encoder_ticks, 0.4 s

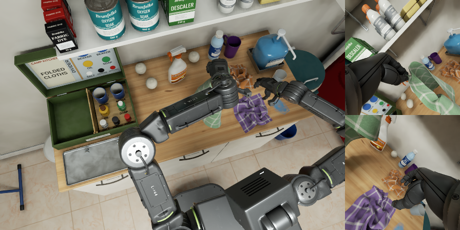R joints 99 82 -95 120 71 -59 35, 492 -329 1113, 4 1 -100, 99 14 4, 53, tips 13 7 105, 18 72 106, 3 72 105, -11 73 102, -24 74 92. L joints 128 13 -95 95 73 -69 74, 527 -90 1341, 33 -10 -94, -90 28 -34, 0, tips 13 -34 105, 18 -43 106, 4 -35 104, -10 -38 102, -23 -40 92. Torso joints 806. Base. Camera 141 207 2077, 35 -12 -93, -29 -96 1
3169,2981,967,3411,2860,1378,2452,53,13,7,105,18,72,106,3,72,105,-11,73,102,-24,74,92,3504,2197,969,3128,2884,1265,2885,0,13,-34,105,18,-43,106,4,-35,104,-10,-38,102,-23,-40,92,806,0,0,2048

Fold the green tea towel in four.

3169,2981,967,3411,2860,1378,2453,53,13,7,105,18,72,106,3,72,105,-11,73,102,-23,74,92,3474,2099,967,3057,2862,1305,2889,0,15,-57,93,17,-29,99,4,-32,101,-10,-38,102,-23,-40,92,806,0,0,2048
